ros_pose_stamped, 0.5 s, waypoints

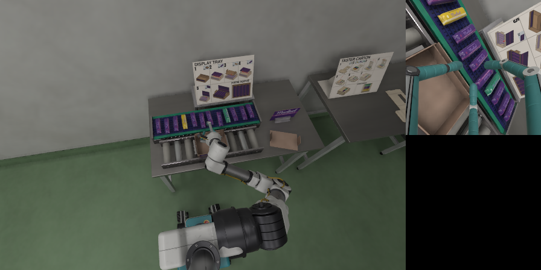R 570 -142 152, 77 1 -64, 33 -86 38, 44, tips 0 -28 199, 24 14 200, -24 14 200. Base. Head -10 62. Camera 39 -18 1111, 46 -8 -88, -17 -99 0
pose: {position: {x: 0.5701, y: -0.1419, z: 0.1515}, orientation: {x: 0.875, y: 0.237, z: 0.409, w: 0.107}}
gripper: {position: 0.0437}
thumb: {thumb_x: 0.0000, thumb_y: -0.0282, thumb_z: 0.1994}
index: {index_x: 0.0245, index_y: 0.0141, index_z: 0.1998}
middle: {middle_x: -0.0245, middle_y: 0.0141, middle_z: 0.1998}
base: {forward: 0.0000, left: 0.0000, turn_left: 0.000}
head: {pan: -0.173, tilt: 1.083}

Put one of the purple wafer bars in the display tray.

pose: {position: {x: 0.7338, y: -0.0807, z: 0.0821}, orientation: {x: 0.901, y: 0.267, z: 0.331, w: 0.079}}
gripper: {position: 0.0440}
thumb: {thumb_x: 0.0000, thumb_y: -0.0282, thumb_z: 0.1996}
index: {index_x: 0.0247, index_y: 0.0143, index_z: 0.1999}
middle: {middle_x: -0.0247, middle_y: 0.0143, middle_z: 0.1999}
base: {forward: 0.0000, left: 0.0001, turn_left: 0.000}
head: {pan: -0.172, tilt: 1.083}
